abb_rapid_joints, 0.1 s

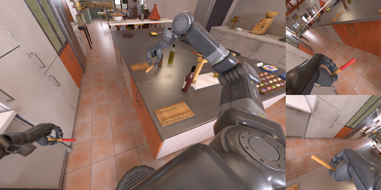R joints 84 65 -55 97 91 -83 1, 482 -326 345, 0 0 -100, 86 50 0, 7, tips 14 35 124, 24 57 125, 6 58 125, -10 43 56, -22 42 51. L joints 100 72 -112 126 65 -45 34, 404 240 139, 0 0 -100, -86 50 0, 7, tips 15 -36 124, 24 -58 125, 6 -58 125, -10 -43 55, -22 -42 51. Torso joints 390. Base. Head -28 45. Camera 66 -35 604, 62 -34 -71, -47 -88 0
T_ROB_R: MoveAbsJ [84.5,65.2,-54.6,96.9,90.7,-83.2,1.2], vmax, fine, tool0;
T_ROB_R: g_MoveTo 7.2;
T_ROB_R: Set_thumb [14.2,35.3,124.2];
T_ROB_R: Set_index [23.7,57.0,125.3];
T_ROB_R: Set_middle [5.7,57.9,125.3];
T_ROB_R: Set_ring [-10.1,43.3,55.6];
T_ROB_R: Set_little [-22.0,42.1,50.7];
T_ROB_L: MoveAbsJ [99.7,72.3,-112.4,126.0,64.5,-44.7,33.6], vmax, fine, tool0;
T_ROB_L: g_MoveTo 7.4;
T_ROB_L: Set_thumb [14.9,-35.7,124.0];
T_ROB_L: Set_index [23.6,-58.0,125.1];
T_ROB_L: Set_middle [6.2,-58.2,124.8];
T_ROB_L: Set_ring [-9.8,-42.9,55.5];
T_ROB_L: Set_little [-21.8,-42.0,50.7];
Set_torso [389.6];
Set_base [0.0,0.0,0.0];
Set_head [-28.2,45.0];

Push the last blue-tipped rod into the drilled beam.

T_ROB_R: MoveAbsJ [84.4,65.5,-54.5,97.1,90.9,-83.2,1.2], vmax, fine, tool0;
T_ROB_R: g_MoveTo 0.0;
T_ROB_R: Set_thumb [17.2,48.3,120.2];
T_ROB_R: Set_index [22.0,49.9,123.0];
T_ROB_R: Set_middle [5.7,50.9,122.3];
T_ROB_R: Set_ring [-10.2,43.6,55.5];
T_ROB_R: Set_little [-21.2,41.3,51.5];
T_ROB_L: MoveAbsJ [99.8,72.4,-112.4,126.3,64.3,-44.9,33.9], vmax, fine, tool0;
T_ROB_L: g_MoveTo 0.0;
T_ROB_L: Set_thumb [16.0,-46.9,120.6];
T_ROB_L: Set_index [23.2,-51.7,122.8];
T_ROB_L: Set_middle [5.6,-52.4,122.0];
T_ROB_L: Set_ring [-10.1,-42.4,56.0];
T_ROB_L: Set_little [-21.4,-42.0,50.7];
Set_base [-6.5,-10.7,0.4];
Set_head [-28.1,45.0];
